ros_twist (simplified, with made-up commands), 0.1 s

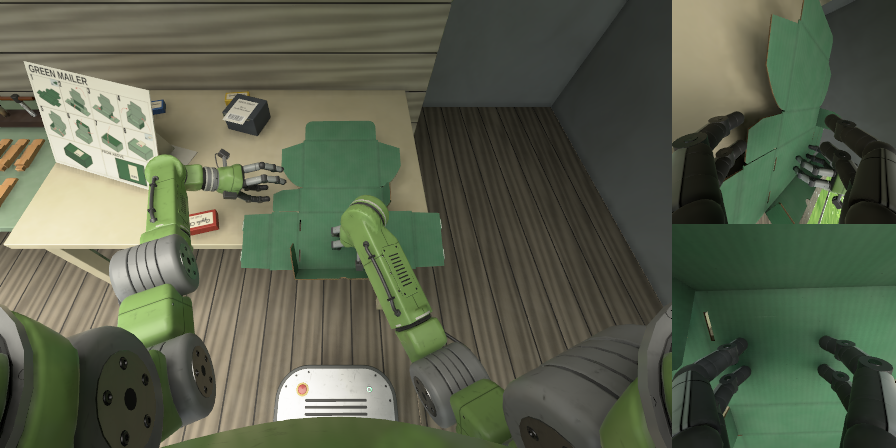R 482 -55 819, 32 1 -95, -1 100 1, 79, tips 18 -48 147, 18 47 147, -18 48 146, -18 -49 146. L 617 177 898, 30 -81 -51, -9 -55 83, 90, tips 18 53 146, 18 -53 147, -18 -53 147, -18 53 147. Base. Head 0 59. Camera 94 -1 1554, 52 0 -86, 0 -100 0

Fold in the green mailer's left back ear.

right_twist: {linear: {x: 0.000, y: 0.000, z: 0.000}, angular: {x: 0.00, y: 0.00, z: 0.00}}
right_gripper: {position: 0.089}
right_thumb: {thumb_x: 0.000, thumb_y: 0.000, thumb_z: 0.000}
right_index: {index_x: 0.000, index_y: 0.000, index_z: 0.000}
right_middle: {middle_x: 0.000, middle_y: 0.000, middle_z: 0.000}
right_ring: {ring_x: 0.000, ring_y: 0.000, ring_z: 0.000}
left_twist: {linear: {x: 0.005, y: 0.004, z: -0.048}, angular: {x: -0.04, y: 0.04, z: 0.03}}
left_gripper: {position: 0.090}
left_thumb: {thumb_x: 0.000, thumb_y: 0.000, thumb_z: 0.000}
left_index: {index_x: 0.000, index_y: 0.000, index_z: 0.000}
left_middle: {middle_x: 0.000, middle_y: 0.000, middle_z: 0.000}
left_ring: {ring_x: 0.000, ring_y: 0.000, ring_z: 0.000}
cmd_vel: {linear: {x: 0.000, y: 0.000}, angular: {z: 0.00}}
head: {pan: 0.00, tilt: 0.00}
